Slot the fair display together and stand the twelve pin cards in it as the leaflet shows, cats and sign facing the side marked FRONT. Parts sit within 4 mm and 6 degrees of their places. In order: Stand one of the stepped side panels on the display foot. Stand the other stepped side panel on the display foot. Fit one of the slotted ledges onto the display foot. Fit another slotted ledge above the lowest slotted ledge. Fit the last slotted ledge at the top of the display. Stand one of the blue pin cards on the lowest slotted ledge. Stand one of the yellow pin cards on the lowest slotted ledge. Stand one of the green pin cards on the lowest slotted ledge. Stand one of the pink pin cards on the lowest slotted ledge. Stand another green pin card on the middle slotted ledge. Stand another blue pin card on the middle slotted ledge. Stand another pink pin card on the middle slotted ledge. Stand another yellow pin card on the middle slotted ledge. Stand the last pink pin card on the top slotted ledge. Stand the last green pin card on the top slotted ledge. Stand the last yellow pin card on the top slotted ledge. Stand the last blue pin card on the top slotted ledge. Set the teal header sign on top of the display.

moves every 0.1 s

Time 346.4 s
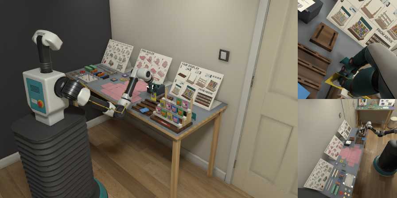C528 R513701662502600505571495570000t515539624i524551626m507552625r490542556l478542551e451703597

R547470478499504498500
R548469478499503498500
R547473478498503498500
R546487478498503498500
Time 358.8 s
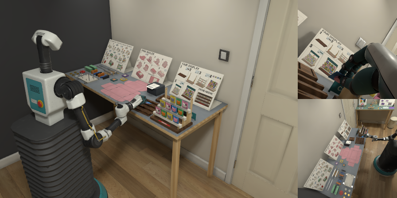C528 R493720661565553554540416535000t515541624i524554625m506554625r490542556l478542551e415731558

R511486499493500507500
R513485499493500507500
R514486499492500508500
R516483499491500509500
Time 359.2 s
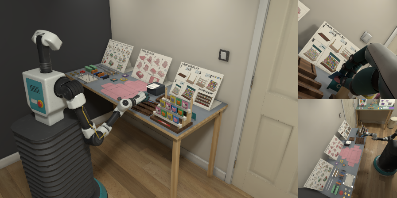C528 R498716660559564549548423542000t515541624i524554625m506554625r490542556l478542551e417731564

R520479500489500511500
R523475500487500513500
R525474500486499515500
R526473499486499516500
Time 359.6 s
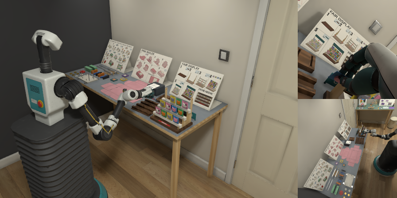C528 R507708660546580539559440554000t515541624i524554625m506554625r490542556l478542551e431725571

R527473499486500516500
R527472498486500515500
R526473498486500515500
R526473498486499515500
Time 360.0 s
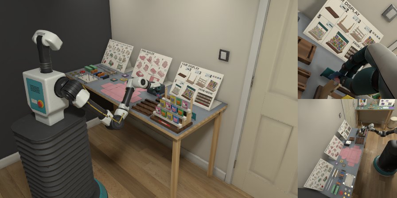C528 R517700659528593523569464563000t515541624i524554625m506554625r490542556l478542551e448712582

R527473499486499515500
R528474499487499515500
R527478499487500515500
R525487499487500514500
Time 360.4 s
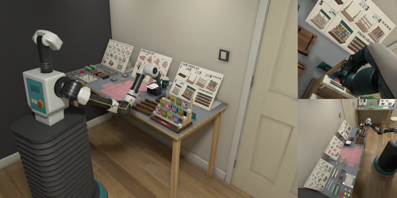C528 R527691658507600506573491568000t515541624i524554625m506554625r490542556l478542551e458693598

R521499500487500513500
R515511500489499511500
R508517499
R503516499
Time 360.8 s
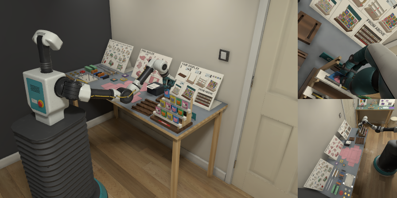C528 R534694657492599492572512569000t515541624i524554625m506554625r490542556l478542551e461679608

R500509499
hold
Rt502509497r500501500
R498499500
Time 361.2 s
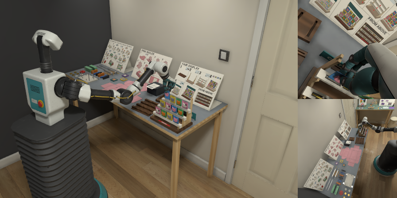C528 R534697657492599492572511569000t515541624i524554625m506554625r490543556l478542551e460681607

hold
hold
R498498499502499495500
R497497499504498490500
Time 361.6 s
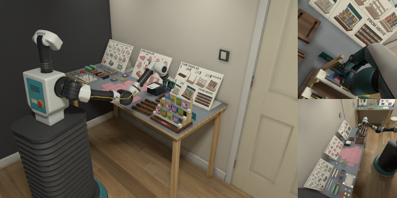C528 R534697657496600493572508569000t515541624i524554625m506554625r490543556l478542551e460682606

R497497499504498491500
R498497499
hold
hold
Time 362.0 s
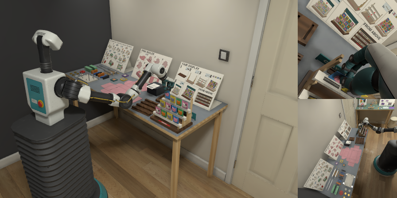C528 R534697657502600496571501570000t516541624i524554625m506554625r490543556l478542551e459687603

hold
R499499500500497501500
R499500500500494502500
R499502500500495502500
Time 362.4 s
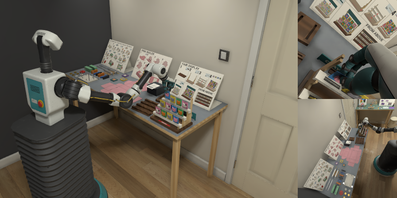C528 R534697657501600496568503574000t516541624i524554625m506554625r490543556l478542551e460686603

R499502499
R498502500
R498502500
hold
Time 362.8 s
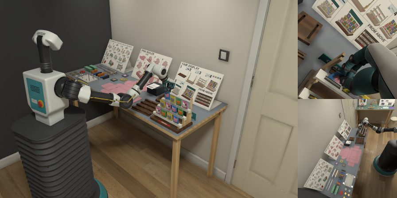C528 R534699658500600496567503574000t515541624i524554625m506554625r490543556l478542551e460686603

R497501501501500501500
hold
R497501501501500501500
R498501499502500503500
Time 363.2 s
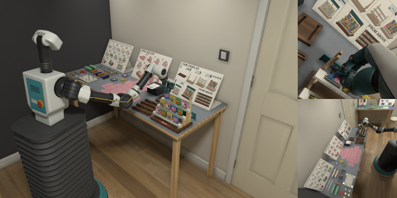C528 R534699658499600497567503574000t515541624i524553625m506554625r490543556l478542551e460686602

R500502498504500504500
R501504497505500505500
R501507497504500504500
R500508497503500503500
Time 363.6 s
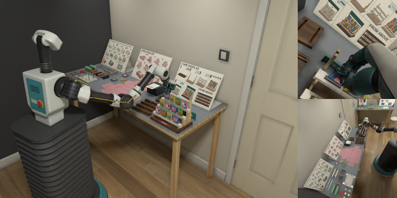C528 R535699657494600503567502574000t515542624i524553625m506554625r490543556l478542551e462686600

R500509498502500503500
R500509498
hold
R499509500
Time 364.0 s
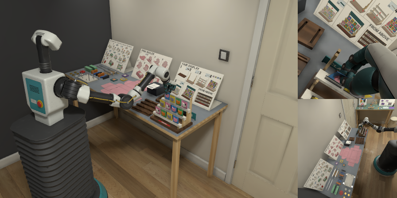C528 R535700657492600505567501574000t515542624i524553625m506554625r490543556l478542551e462686598

hold
hold
R498503500
R498498500
R499495501
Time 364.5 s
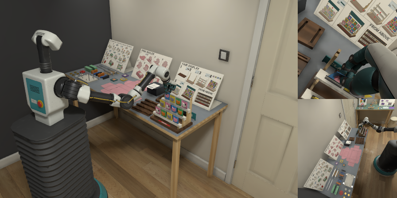C528 R535699657492600504567502574000t515541624i524553625m506554625r490543556l478542551e462685599

R499492501
R497490500
R497489498
R498492498
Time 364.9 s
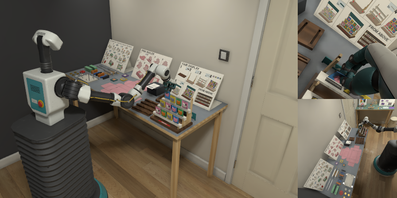C528 R535697657492600504567503574000t515541624i524553625m506554625r490543556l478542551e463684599

R499495499
hold
hold
R497500501496501496500
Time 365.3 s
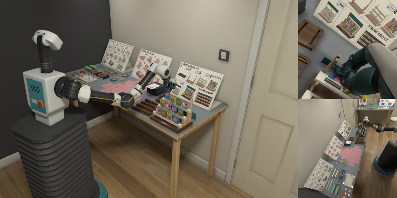C528 R535696657492600504567503574000t515541624i524553625m506554625r490543556l478542551e463684599

R495501502493502493500
R494503503492501492500
R495502503495500495500
R497501501497500497500
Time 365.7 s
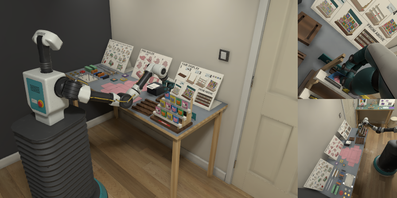C528 R534698658500600496568503573000t515541624i524553625m506554625r490543556l478542551e460686603

hold
hold
hold
hold
R499498500498503504500
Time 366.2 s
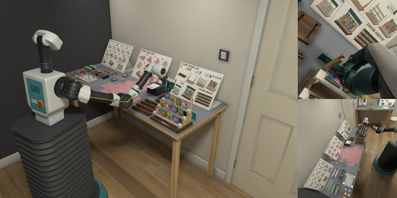C528 R534698657501600495568503573000t515541624i524553625m506554625r490543556l478542551e460686603

R500498500496505508500
R499498500497505507500
R498500499
R498501499
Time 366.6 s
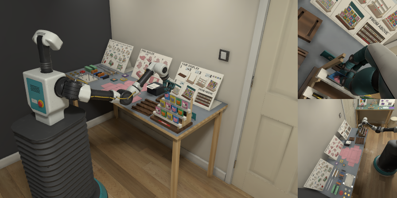C528 R534699657493599492572511569000t515541624i524553625m506554625r490543556l478542551e460682607

R499501499
R498500500
R497500501
R496499501501500500500
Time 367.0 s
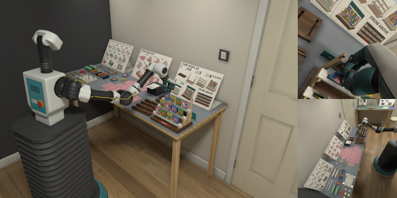C528 R534700658493599492572511569000t515541624i524553625m506554625r490543556l478542551e460682606

R497498501501500501500
hold
R498498500
hold
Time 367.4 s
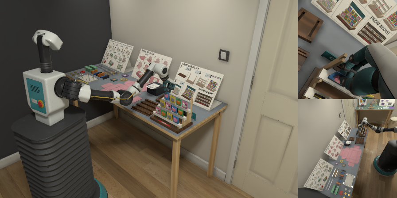C528 R534700658492599493572511569000t515541624i524553625m506554625r490543556l478542551e460682606

hold
hold
R499498498502500501500
R500499497504500503500
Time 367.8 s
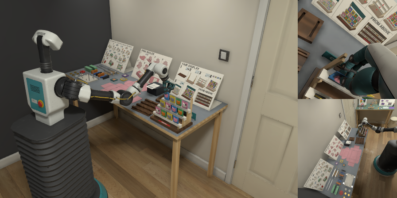C528 R534700658491599494571511569000t515541624i524553625m506554625r490543556l478542551e460683606

R502501496505500504500
R502504496504500504500
R501504497503500503500
R499504498502500502500
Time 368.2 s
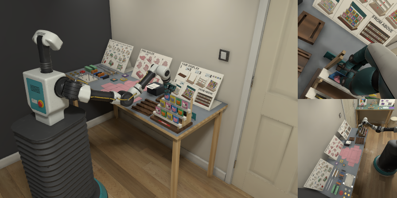C528 R535702657486599499571511570000t515541624i524553625m506554625r490543556l478542551e462682603

hold
hold
R499498499t503510497
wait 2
Rt502508497i499496498m499496498
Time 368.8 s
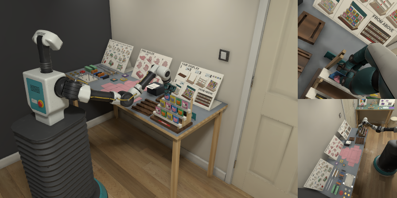C528 R535702657485599499571511570000t516541624i524554625m506554625r490543556l478542551e462683603

R498497499t501503499i499498499m500498499
Rt500499500i500501500m500501500
Rt500497500i500503500m500503500
Rt500495500i500505500m500505500
